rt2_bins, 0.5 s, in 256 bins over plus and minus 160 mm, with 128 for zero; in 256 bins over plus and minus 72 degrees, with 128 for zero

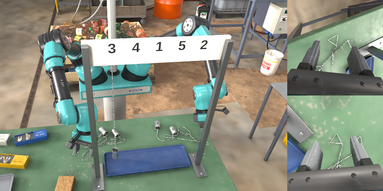R 748 -227 44, 17 -13 -98, -46 -89 4, 60. L 746 336 55, 41 9 -91, 82 -47 33, 60. Camera 1525 -184 910, -78 21 -60, 23 97 4

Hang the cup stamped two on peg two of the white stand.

0 125 129 128 136 131 151 93 128 128 128 128 128 128 93
